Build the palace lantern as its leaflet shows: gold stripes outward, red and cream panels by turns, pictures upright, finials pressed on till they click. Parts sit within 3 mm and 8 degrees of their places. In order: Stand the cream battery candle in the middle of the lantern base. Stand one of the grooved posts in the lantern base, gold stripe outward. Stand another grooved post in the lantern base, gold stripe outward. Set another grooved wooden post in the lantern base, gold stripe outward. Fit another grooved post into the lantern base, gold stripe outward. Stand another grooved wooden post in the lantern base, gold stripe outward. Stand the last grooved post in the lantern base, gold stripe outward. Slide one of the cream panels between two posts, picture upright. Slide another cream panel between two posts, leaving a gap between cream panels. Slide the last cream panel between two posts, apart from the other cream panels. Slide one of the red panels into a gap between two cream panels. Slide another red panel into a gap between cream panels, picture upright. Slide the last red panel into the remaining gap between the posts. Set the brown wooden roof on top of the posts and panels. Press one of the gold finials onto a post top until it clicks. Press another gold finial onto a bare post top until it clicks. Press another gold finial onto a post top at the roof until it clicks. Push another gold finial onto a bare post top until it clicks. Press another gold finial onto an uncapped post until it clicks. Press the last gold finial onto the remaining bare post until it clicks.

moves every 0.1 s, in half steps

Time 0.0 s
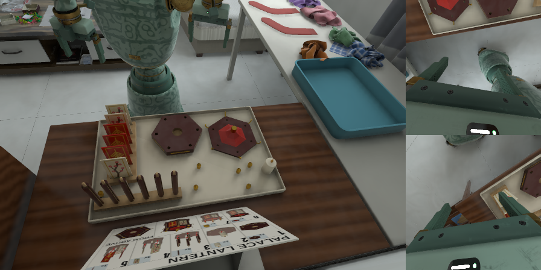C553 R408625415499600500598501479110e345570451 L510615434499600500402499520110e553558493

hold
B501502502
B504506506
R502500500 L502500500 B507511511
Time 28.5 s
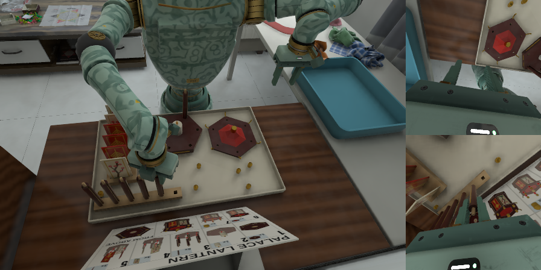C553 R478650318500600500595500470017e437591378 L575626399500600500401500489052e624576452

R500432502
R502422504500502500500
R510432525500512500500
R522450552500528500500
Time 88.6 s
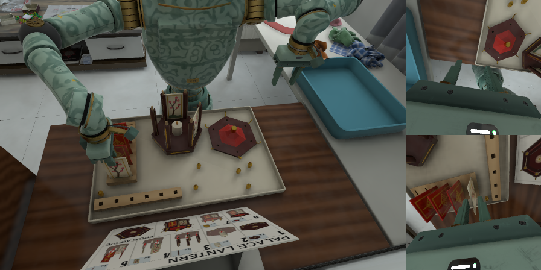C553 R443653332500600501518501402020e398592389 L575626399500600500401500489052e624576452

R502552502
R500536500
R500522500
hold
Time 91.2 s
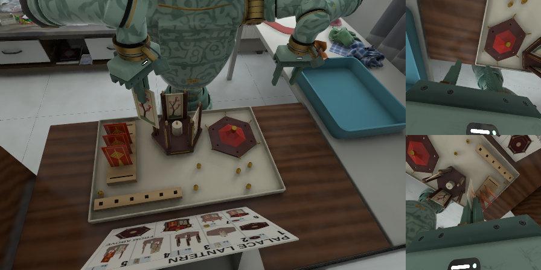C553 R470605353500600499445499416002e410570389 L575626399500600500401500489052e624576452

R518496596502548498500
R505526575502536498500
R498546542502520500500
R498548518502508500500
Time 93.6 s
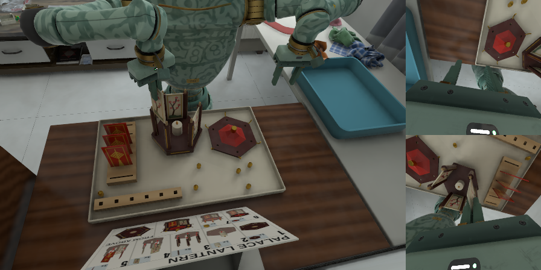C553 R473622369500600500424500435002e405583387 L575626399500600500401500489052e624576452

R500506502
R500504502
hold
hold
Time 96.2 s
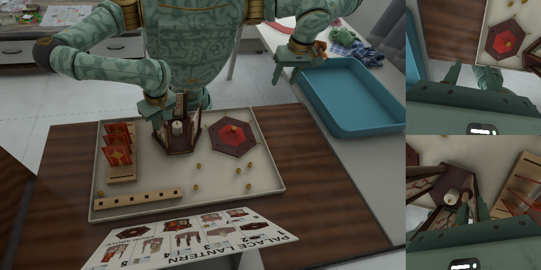C553 R473656369500600500424500435020e402602385 L575626399500600500401500488052e624576452

hold
R500482502
R500458502
R500426500
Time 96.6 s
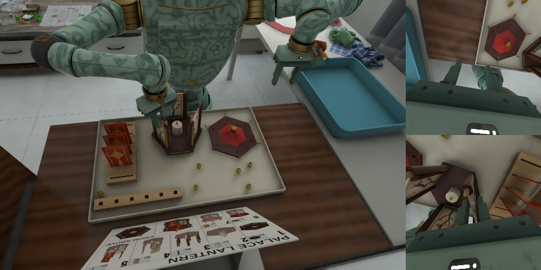C553 R473650369500600499424500435020e402600386 L575626399500600500401500488052e624576452

R500394500
R496378502500498500500
R490378503500492500500
R466404497500476500500
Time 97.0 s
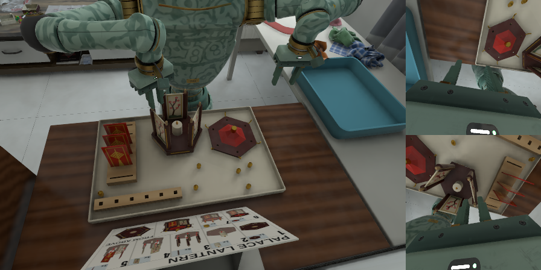C553 R472626369501600499427500432020e403587387 L575626399500600500401500488052e624576452

R434442492500452500500
R405488488500430502500
R389528486500414502500
R389558486500410502500
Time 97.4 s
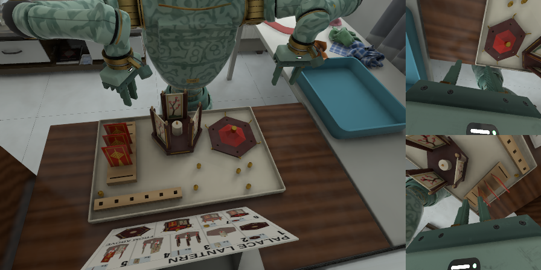C553 R452626366500600500471500404020e390583396 L575626399500600500401500489052e624576452

R399580489500412500500
R422594491500426500500
R450598494500450502500
R474590496500474502500
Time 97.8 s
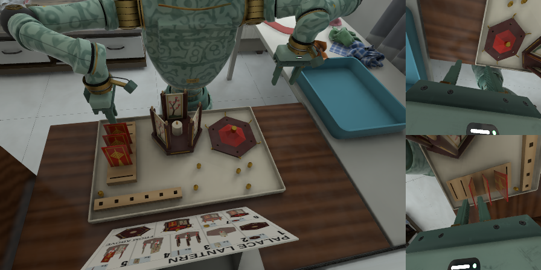C553 R438645364500600501516501401020e378592405 L575626399500600500401500488052e624576452

R490576499
R498562502498498500500
R500552502
R500542500
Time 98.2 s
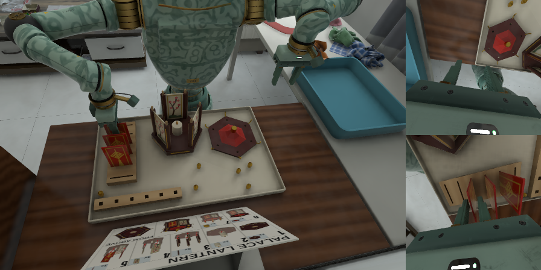C553 R437658364500600500518500402020e377598406 L575626399500600500401500489052e624576452

R500528500500500500500
R502514500
hold
hold
hold
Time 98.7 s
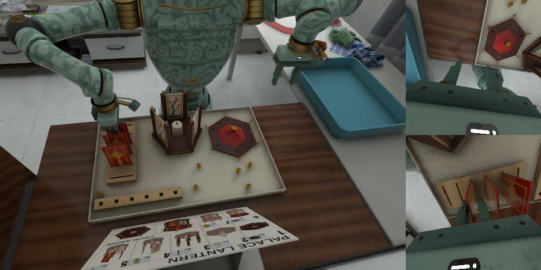C553 R437661364500600500519500402020e377599405 L575626399500600500401500489052e624576452

R500494502
R500492504500500500480
R502494504
hold
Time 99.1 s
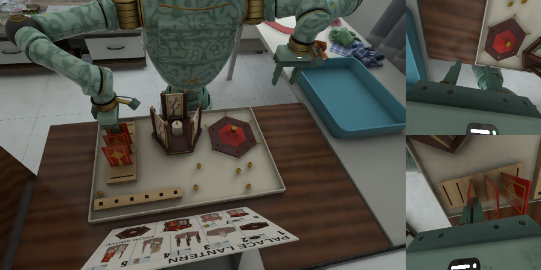C553 R437660364500600500518500402002e377599405 L575626399500600500401500489052e624576452

hold
R500494502
R500478502
R500454504
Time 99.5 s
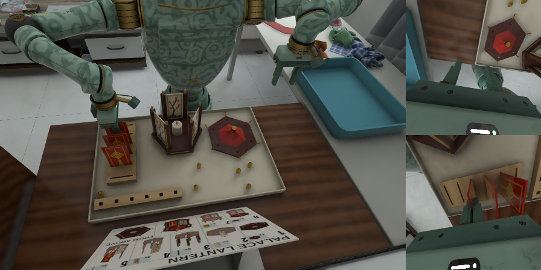C553 R437657364500600500518500402002e377598405 L575626399500600500401500488052e624576452

R500422504
R502396502
R510382501
R526380500
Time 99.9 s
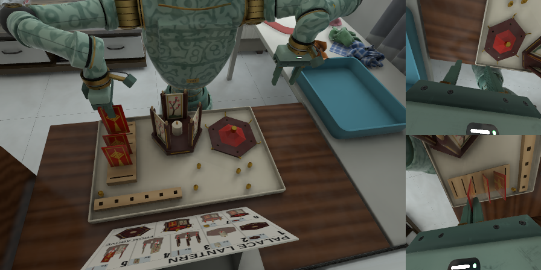C553 R439636365500600500518500402002e378591406 L575626399500600500401500488052e624576452

R550388498
R570398498
R586410500
R597420498
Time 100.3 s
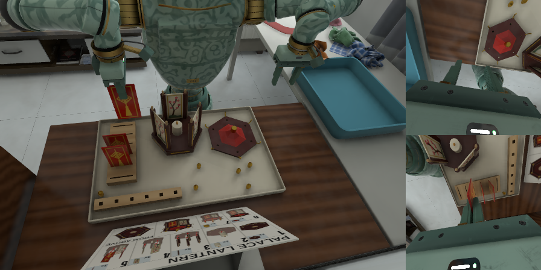C553 R451618364500600500518500402002e389580398 L575626399500600500401500488052e624576452

R604428499
R609436498
R612450500
R611466498
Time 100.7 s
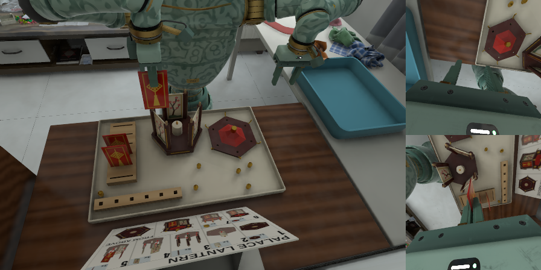C553 R477604364499600500518501402002e409569390 L575626399500600500401500488052e624576452

R595498498
R568530498
R536546499
R512546499
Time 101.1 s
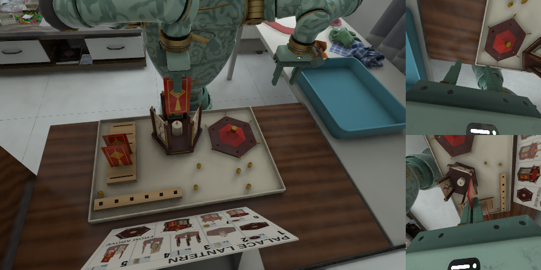C553 R489608363499600500518500402002e422570386 L575626399500600500401500489052e624576452

R502534500500500498500
R498520500
R498508502
hold
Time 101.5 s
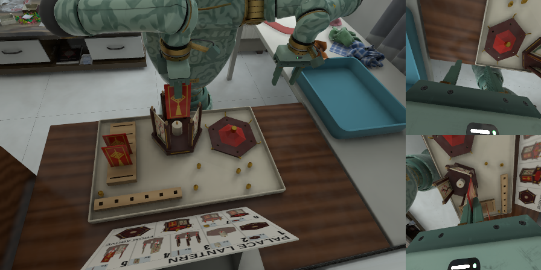C553 R489614363500600500518500402002e421574384 L575626399500600500401500489052e624576452

hold
R500500500
hold
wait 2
R500504502
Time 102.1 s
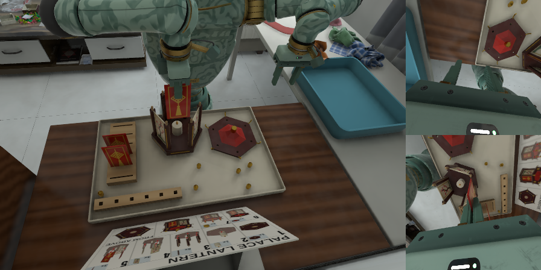C553 R489614363500600500518500402002e421574384 L575626399500600500401500488052e624576452

R500508500
R500514500
R500518500
R500520502
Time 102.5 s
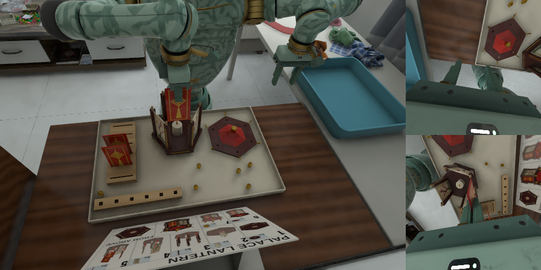C553 R490617363500600500518500402002e421576384 L575626399500600500401500489052e624576452

R500518502
R500518502
R500516500
R500512500
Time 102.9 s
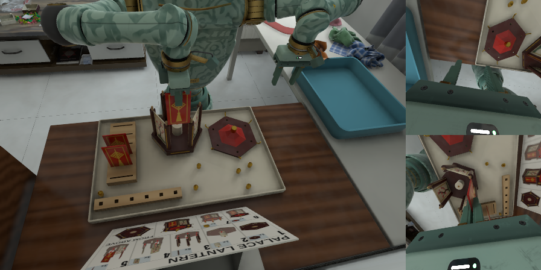C553 R490621363500600500518500402002e421578383 L575626399500600500401500489052e624576452

R500510502
R500508502
R500506502
hold
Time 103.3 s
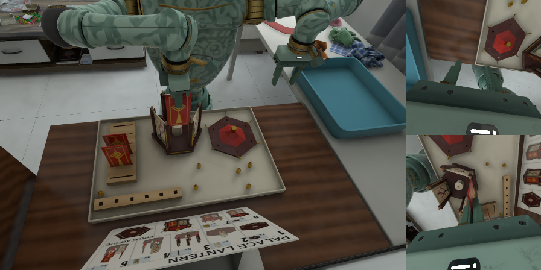C553 R490623363500600500518500402002e420579383 L575626399500600500401500489052e624576452

hold
hold
R500516500
R500534500
R498554500
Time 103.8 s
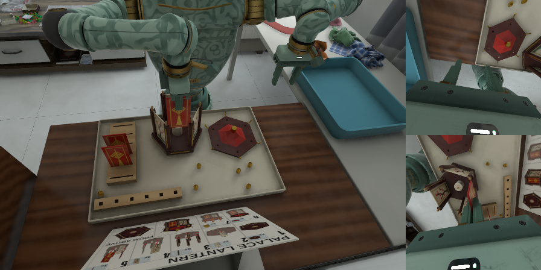C553 R490625363500600500518500402002e420582382 L575626399500600500401500488052e624576452

R498566500
R500578502
R500580502
R500576502
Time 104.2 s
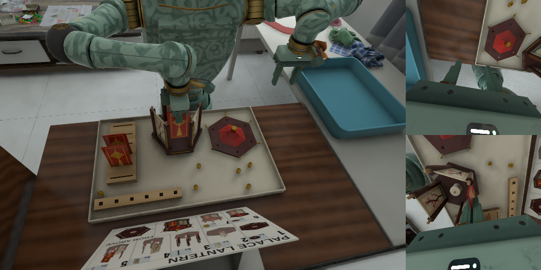C553 R490642363500600500518500402002e419591380 L575626399500600500401500489052e624576452

R500566500
R500548500
R500532500
R500520500
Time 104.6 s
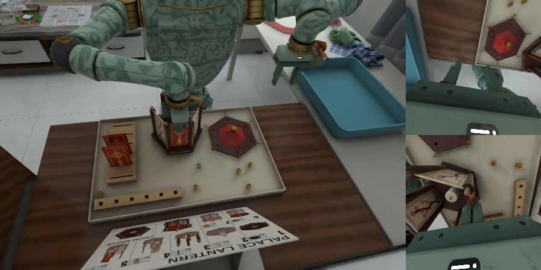C553 R490653363500600501518500402002e419597380 L575626399500600500401500488052e624576452

R500514500
R498510500
R498506500
hold
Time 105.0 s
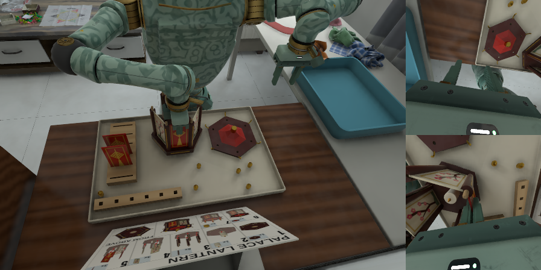C553 R490655363500600500518500402002e419598380 L575626400500600500401500488052e624576452

hold
R500506500500500500518
hold
hold
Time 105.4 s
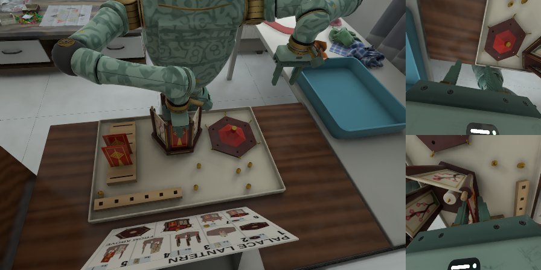C553 R490656363500600501518501402020e419599379 L575626399500600500401500489052e624576452

hold
R500492502
R500472502
R500444500
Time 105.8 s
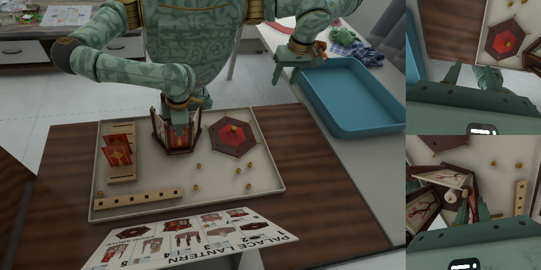C553 R490652363500600500518500402020e419597380 L575626399500600500401500489052e624576452

R498410502
R498386502
R494380501
R482388498
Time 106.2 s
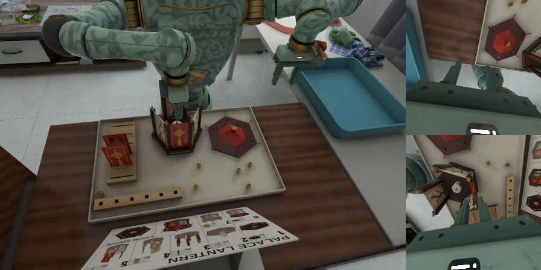C553 R489630363501600500518500402020e419585381 L575626399500600500401500488052e624576452

R449418491
R415452484
R389490478
R380516477
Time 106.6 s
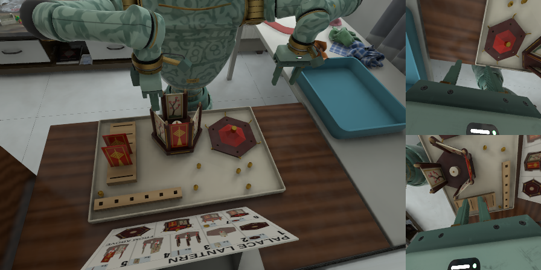C553 R474621360501600500518500402020e407578387 L575626399500600500401500489052e624576452

R378536477
R382550477
R391568478500500502500
R403582481
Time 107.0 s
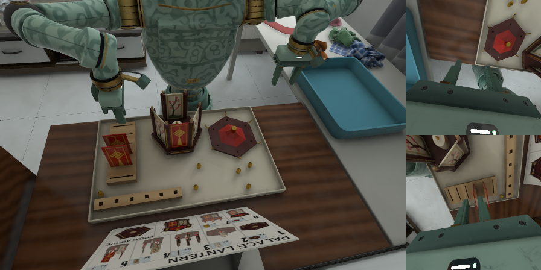C553 R447633355500600500519500402020e390585396 L575626399500600500401500488052e624576452

R431588488
R461588492
R484578497
R494566499
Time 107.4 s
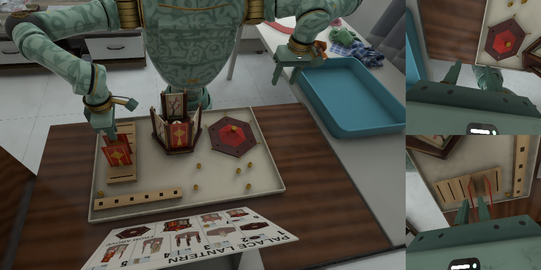C553 R439651353500600501519501402020e384594399 L575626399500600500401500488052e624576452

R498554502498500500500
R500548502
R500534500
R500520500
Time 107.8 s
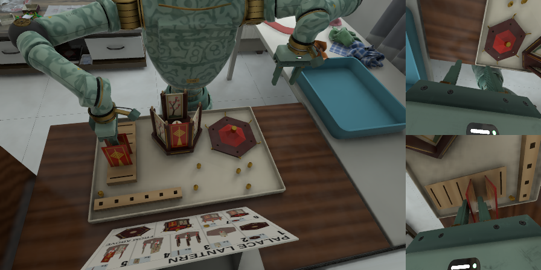C553 R439660353500600500519500402020e383598399 L575626399500600500401500489052e624576452

hold
hold
hold
R500502502
R500504504500500500480
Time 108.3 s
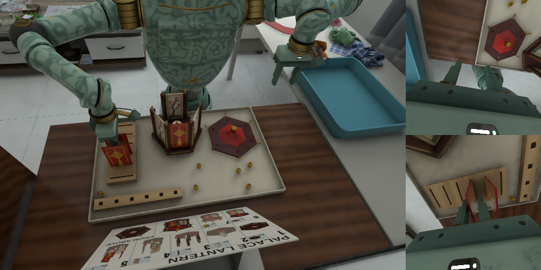C553 R439660353500600500519500402020e383599399 L575626399500600500401500489052e624576452

hold
hold
R500500502
R500496502
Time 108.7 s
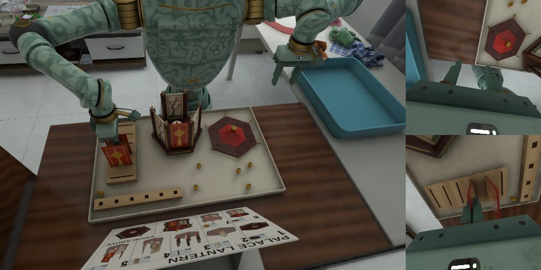C553 R439661354500600500519500402002e383599399 L575626399500600500401500489052e624576452

R500476502
R500450502
R500416504
R502394504
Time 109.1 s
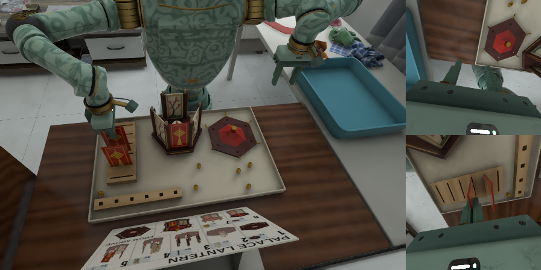C553 R439648354500600500519500402002e383595400 L575626399500600500401500489052e624576452

R507388511500492500500
R517392518500482500500
R529390533500462500500
R542386546502444500500
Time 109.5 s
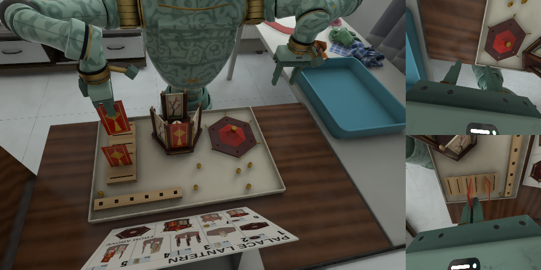C553 R443626358501600499537499407002e384585401 L575626399500600500401500489052e624576452

R553390557500432502500
R560400566500426500500
R570416576502422500500
R577434585502424500500
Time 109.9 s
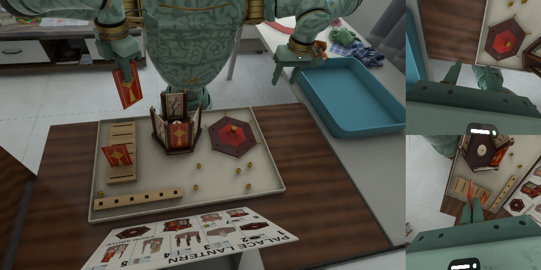C553 R457606372500600500579500438002e391572400 L575626399500600500401500488052e624576452

R579474585500436500500
R573510579500450500500
R547538554502470498500
R524548526502486498500
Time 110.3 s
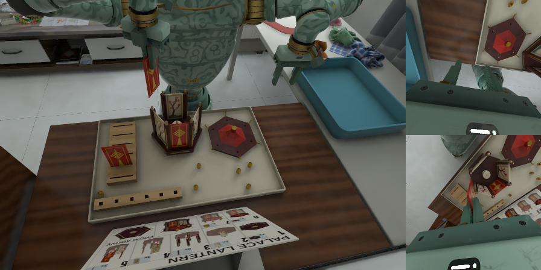C553 R469608385499600500593500464002e399569396 L575626399500600500401500488052e624576452

R507540509
R502524502
hold
R500502502
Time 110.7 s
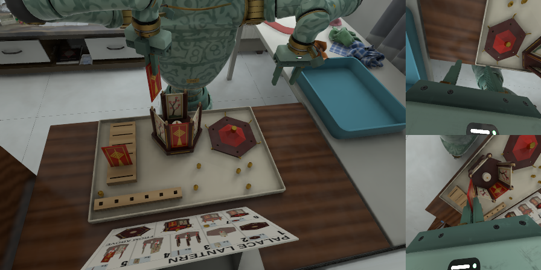C553 R470614386500600500594500466002e399573394 L575626399500600500401500489052e624576452

hold
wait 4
R500504500
R500510500
R500514500
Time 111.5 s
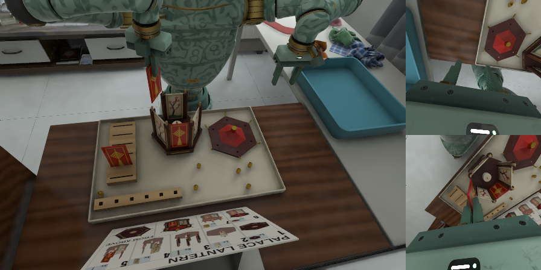C553 R470615386500600500594500466002e399573394 L575626399500600500401500488052e624576452

R500516500
R500518502
R500520502
R500516500
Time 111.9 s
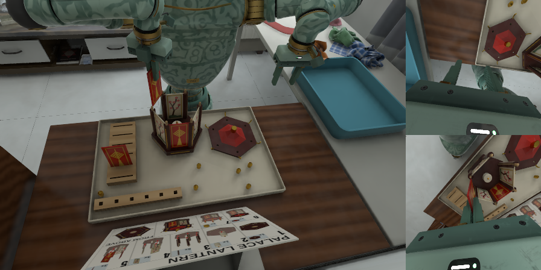C553 R470619386500600500594500466002e398575393 L575626399500600500401500489052e624576452

R500514500
R500512502
R500512502
R500508502
